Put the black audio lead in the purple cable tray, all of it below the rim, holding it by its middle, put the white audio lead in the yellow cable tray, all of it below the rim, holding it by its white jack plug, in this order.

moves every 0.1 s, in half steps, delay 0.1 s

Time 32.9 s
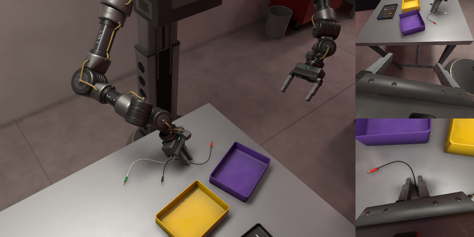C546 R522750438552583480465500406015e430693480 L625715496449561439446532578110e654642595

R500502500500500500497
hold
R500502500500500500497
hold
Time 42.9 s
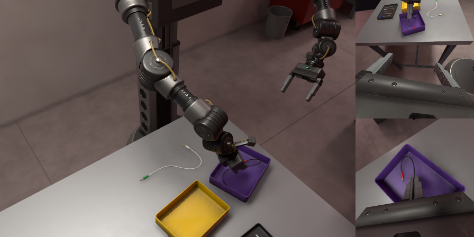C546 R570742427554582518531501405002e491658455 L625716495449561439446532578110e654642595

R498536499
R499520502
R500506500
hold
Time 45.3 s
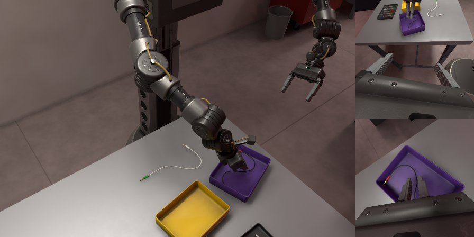C546 R570736427556582515527500404017e487658454 L625716495449560439446532578110e654642595

R456440526503530499507e387508486
R446466532502538501500
R445478534500540500503
R445486534502538501500
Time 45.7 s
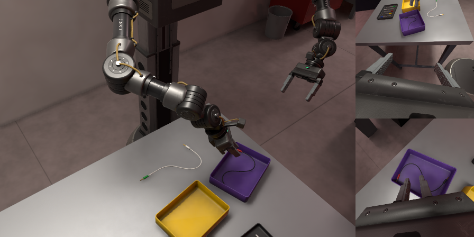C546 R560724432558581502504500400028e465658450 L625716495449560439446532578110e654642595

R446488532502538501504
R446488532502540501500
R444492535502540501503
R438494539502538501500
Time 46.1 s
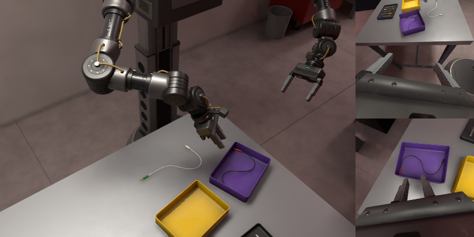C546 R548722439556582486475501403035e449660452 L625716495449560439446532578110e654642595

R431500542501538503500
R420514550501538503500
R413526555499534502500
R411536558499528502500
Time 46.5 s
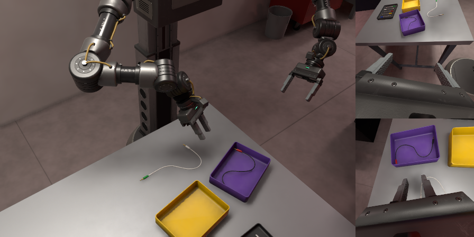C546 R533723449549582472449500414035e439661454 L625716495449560439446532578110e654642595

R415542556502524501500
R432536545502518501500
R453526531500512500500
R475514516500506500500
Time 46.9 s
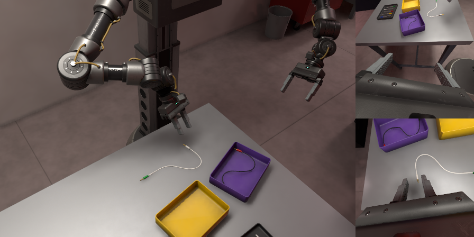C546 R517730459543583464436500423035e427664459 L625715496449561439446532578110e654642595

hold
hold
hold
R507512495
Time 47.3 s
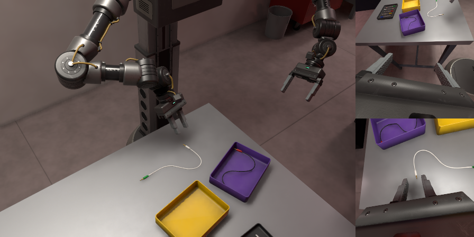C546 R515732461543583463435500424035e424665461 L625716495449561439446532578110e654642595

R513526489499500502495
R521544479
R529558473500500500493
R525558475
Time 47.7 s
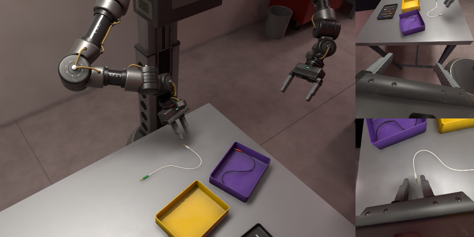C546 R518739457542583463435500424028e426668462 L625716496449561439446532578110e654642595

R520552481e518522508
R512540491500500500500e511516504
R507528495
hold
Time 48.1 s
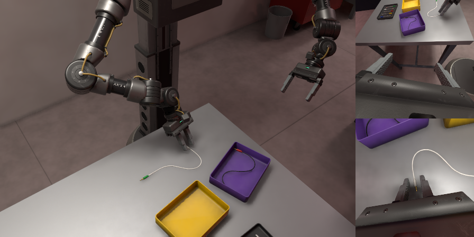C546 R522749454542583464435500424028e429674464 L625716495449561439446532578110e654642595

R500504500
hold
hold
R500502500500500500472
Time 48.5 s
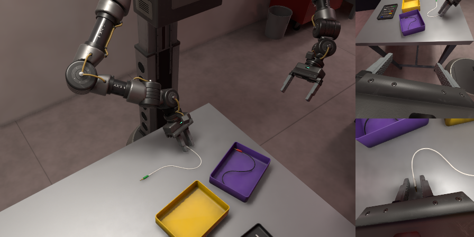C546 R522750454542583463435500424028e429675465 L625715496449561439446532578110e654642595

hold
hold
hold
hold
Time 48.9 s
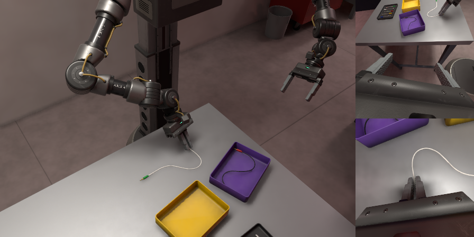C546 R522750454542583463434500424007e429675465 L625716496449561439446532578110e654642595

hold
R500500500
R500494500
R500486500
R499474497
